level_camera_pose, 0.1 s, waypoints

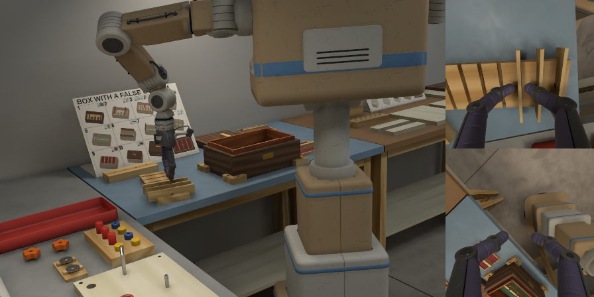R 502 308 1686, 0 100 0, -13 0 -99, 34, tips 0 -25 146, 0 25 147. L -199 503 1536, 0 100 -1, 35 0 -94, 14, tips 0 15 145, 0 -15 146. Base. Camera 1381, -2 27 96, 100 7 0
R626577672500600500487500401034t500500500i500500500 L450626634500600499535500406014t500500500i500500500 B500500500

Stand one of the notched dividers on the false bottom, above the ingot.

Rt500498501i500501500 L450630634501600500535499406014
